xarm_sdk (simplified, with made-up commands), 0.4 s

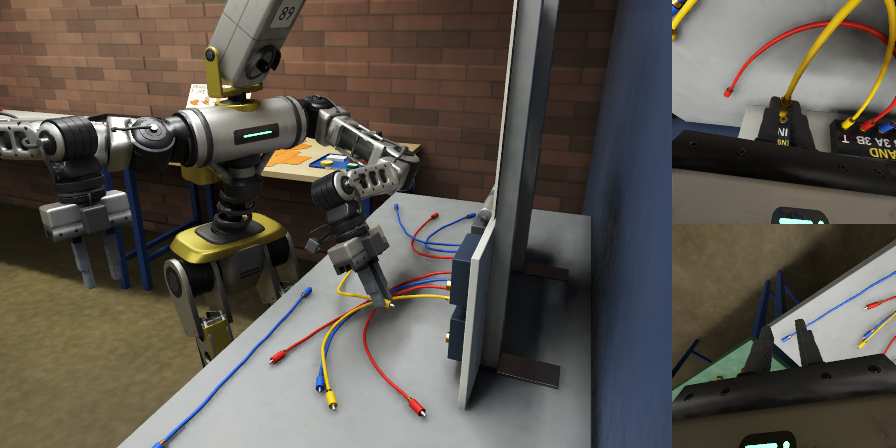R 313 -430 207, 14 0 -99, 0 100 0, 28. L 528 -37 102, 48 11 -87, -21 98 1, 12. Base. Camera 1080 -639 569, -69 62 -37, 67 74 -1
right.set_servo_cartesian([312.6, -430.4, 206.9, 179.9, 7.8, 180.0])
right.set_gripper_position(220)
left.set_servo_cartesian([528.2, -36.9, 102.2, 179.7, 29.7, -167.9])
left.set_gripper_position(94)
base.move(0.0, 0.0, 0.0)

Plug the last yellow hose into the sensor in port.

right.set_servo_cartesian([312.6, -430.4, 206.8, 179.8, 7.8, 180.0])
left.set_servo_cartesian([576.3, -27.1, 79.0, 179.7, 30.2, -157.2])
left.set_gripper_position(0)
